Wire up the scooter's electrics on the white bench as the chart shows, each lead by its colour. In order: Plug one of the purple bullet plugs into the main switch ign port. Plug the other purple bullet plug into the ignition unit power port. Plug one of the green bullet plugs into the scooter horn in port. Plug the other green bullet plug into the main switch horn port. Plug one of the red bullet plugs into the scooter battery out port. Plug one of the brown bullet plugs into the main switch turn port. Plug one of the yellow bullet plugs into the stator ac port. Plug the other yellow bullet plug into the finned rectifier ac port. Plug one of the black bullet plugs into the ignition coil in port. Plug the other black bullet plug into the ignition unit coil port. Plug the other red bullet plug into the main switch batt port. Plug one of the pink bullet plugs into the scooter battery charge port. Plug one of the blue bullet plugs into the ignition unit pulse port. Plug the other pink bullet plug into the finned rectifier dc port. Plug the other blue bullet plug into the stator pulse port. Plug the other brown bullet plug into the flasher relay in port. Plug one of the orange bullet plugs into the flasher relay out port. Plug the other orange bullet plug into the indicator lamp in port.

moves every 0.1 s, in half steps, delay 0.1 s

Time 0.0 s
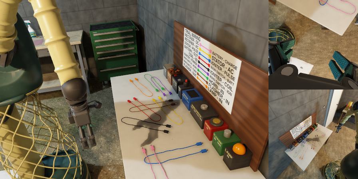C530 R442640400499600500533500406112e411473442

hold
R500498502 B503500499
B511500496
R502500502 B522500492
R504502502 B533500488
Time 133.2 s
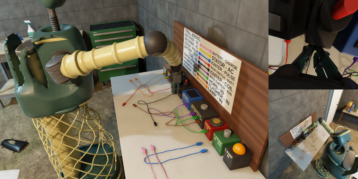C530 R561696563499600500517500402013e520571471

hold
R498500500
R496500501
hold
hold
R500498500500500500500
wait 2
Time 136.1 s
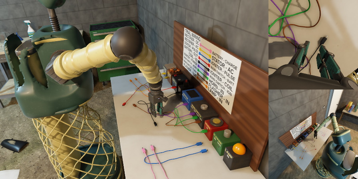C530 R518696499500600500408500460034e490553418

R481532472498516500500
R491520490
R498510499500502500500
hold
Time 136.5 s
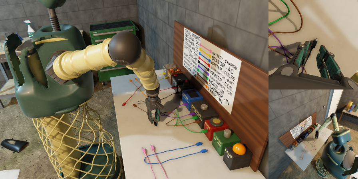C530 R516701495500600500406500467034e490556416

R500502500
hold
hold
hold
R500500502500502500491
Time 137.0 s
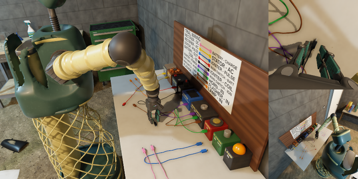C530 R516701495500600500405500467034e490556416

R501504506500508500500
R502508508500512500500
R501508506500510500500
R499510502
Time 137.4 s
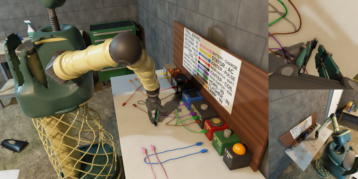C530 R516702496500600500404500473025e491557417

R498510500
R500510500e504512499
R500510502
R500512500
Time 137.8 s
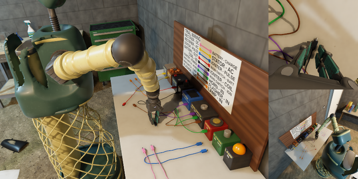C530 R516705496500600500403500474025e492559418

R500510500
R499510502
R499510502
R500500500
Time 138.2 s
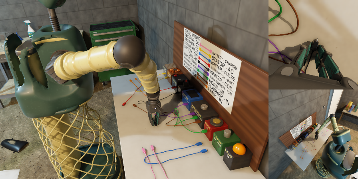C530 R516707496500600500403500474025e493560419

hold
hold
hold
hold
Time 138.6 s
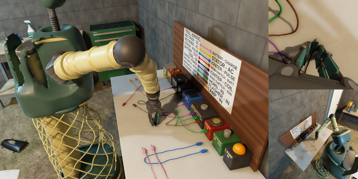C530 R516707496500600500403500474025e493560418

hold
R499500502500500500475
hold
hold
hold
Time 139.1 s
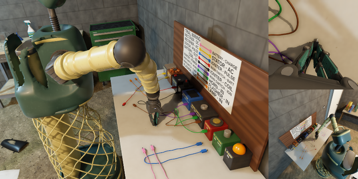C530 R516707496500600500403500474013e493560419

R500498500
R500484500
R500466500
R503440505500484500500e475464490
R508418515498466500500e471456491
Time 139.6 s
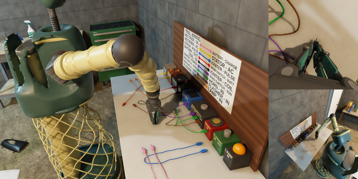C530 R516702496500600500404500473013e490555417

R526420539498448500500e490458517
R548438566500434500500e518472547
R562468583499426502500e543492563
R565494587500424500500e555514571
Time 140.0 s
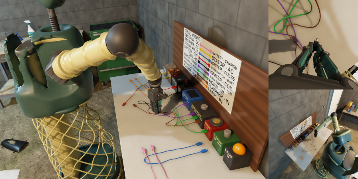C530 R524686506500600500424500435013e493549425

R565506585502426500500e555524569
R567510584502426500500e552532567
R569518586501426498500e553540569
R572526587501426498500e553548571
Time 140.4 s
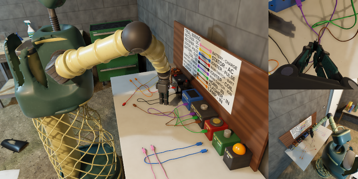C530 R539688525499600499471499404013e505556440

R567534578501436498500e548550568
R562540565501450498500e540552560
R555532546501470498500e528540545
R548520527501488498500e518528530
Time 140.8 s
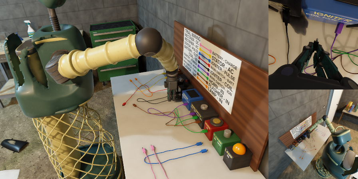C530 R553695540499600499515500401013e514566454

R533510514e510516516
R517504504e503506505
R508500500e500500502
Re500500500
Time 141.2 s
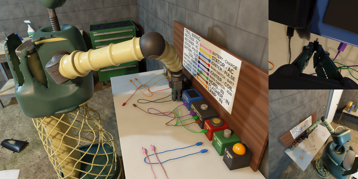C530 R559697543500600500517500401013e515568456

hold
R500500500
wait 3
R503500503
R506498507
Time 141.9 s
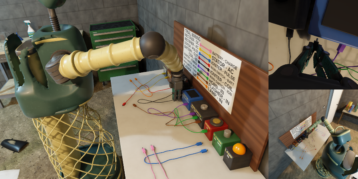C530 R560697543500600500517500401013e516568457

R508498506
R509498504
R511498503
R511498501
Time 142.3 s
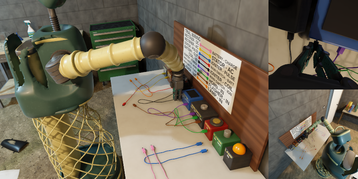C530 R561697544500600500517500402013e516569458

R511498501
R513498503
R515498502
R519498503
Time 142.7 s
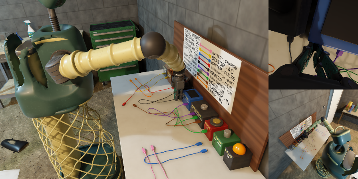C530 R563697544499600500517500401013e516570459

R519498503e502508501
R500500500500500500500
hold
hold
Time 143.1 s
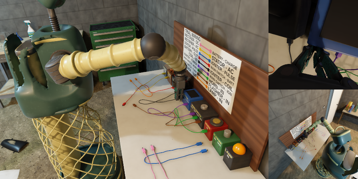C530 R564697545499600500517500402013e517570458

hold
hold
hold
R498498500500500498500
R496498501
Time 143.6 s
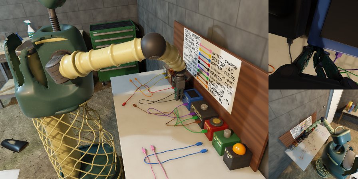C530 R564697545499600500517500402013e516570459

hold
hold
R498498500
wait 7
R500500500500500500517
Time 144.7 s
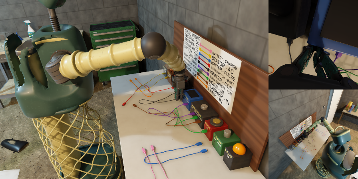C530 R564697545500600500517500401013e516570459

hold
hold
hold
R498494500
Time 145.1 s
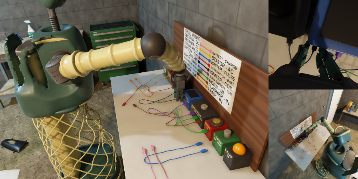C530 R564697545500600500517500401030e516570459

R492478500
R478462503500498500504
R448456513500494500500e485462489
R421462522500484500500e485464491
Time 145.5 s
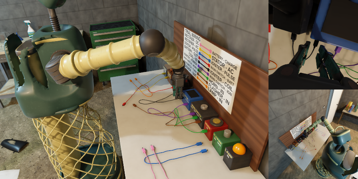C530 R558690546500600500519500402034e514564457

R415478522500458500500e489478490
R420492516500434500500e493490489
R426502510499422502500e498500490
R432504509499420502500e500504492
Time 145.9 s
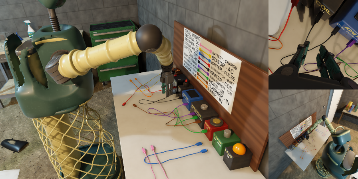C530 R541688549500600500559500419034e512560455

R438504507500422500500e500506492
R439506505500422500500e500506492
R443506504500420502500e500506494
R446506506500422502500e501508496
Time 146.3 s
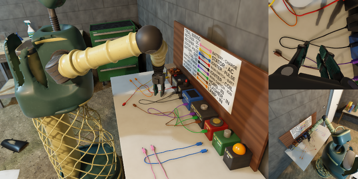C530 R527689551500600500595500468034e512561454

R448506505500422500500e501508498
R447506503500422500500e501502504
R448504505500422500500e501500506
R448506505500420500500e502502510
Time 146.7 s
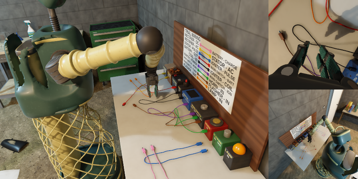C530 R516690552500600500596500527034e513562454

R449506503498420500500e504502507
R449506503498422500500e504502509
R450506505500422500500e503500512
R450504505500422502500e502498516
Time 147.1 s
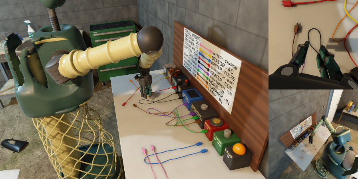C530 R504691553500600500563500577034e513562456

R448504505500422500500e504498516
R448506505500422500500e505498519
R448506505500422500500e504496526
R445506504500422500500e505494528
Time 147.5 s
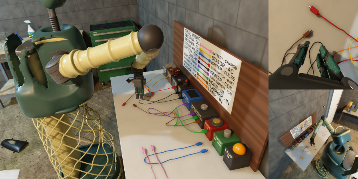C530 R493693554500600500508500600034e514561461

R443506504500420500500e505494530
R441506505499422502500e505494536
R437508506499422502500e507494544
R436510506500422500500e508496548
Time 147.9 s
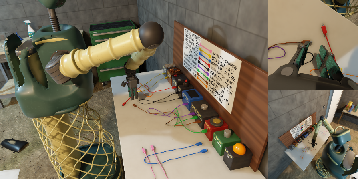C530 R480694555500600500450500587034e516560469

R436514506500428500500e509500551
R441518505500440500500e509506551
R458524505500456500500e510514547
R472528503500472502500
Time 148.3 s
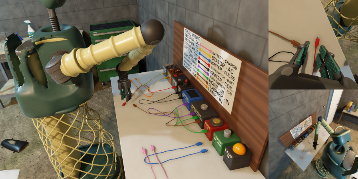C530 R468698556501600500416501555034e518561481

R486522502500488502500
R496512499
R502504500
R500502500
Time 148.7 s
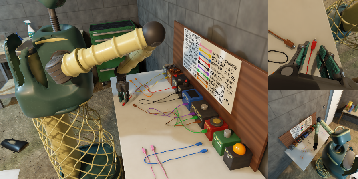C530 R466702556500600500413500550034e519564483

hold
R500500500
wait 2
R500500502500500500491
R502504501500498500500
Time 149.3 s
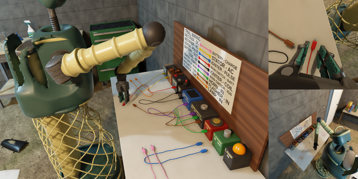C530 R466702556500600500414500550034e519564483

R505508503
R504510501
R502512500
R498512500
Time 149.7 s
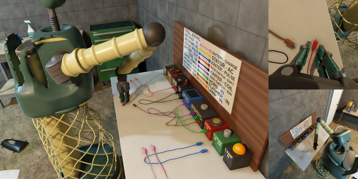C530 R467703556500600500413500550025e519565484

R498510500
R500510502e504514499
R500510502e504516499
R500510500
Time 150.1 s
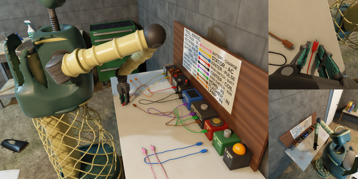C530 R467706556500600500413500550025e520568484

R500512500
R500500500
hold
hold
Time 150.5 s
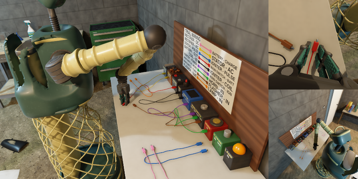C530 R467706556500600500413500550025e520568484

hold
hold
hold
R500500500500500500475
hold
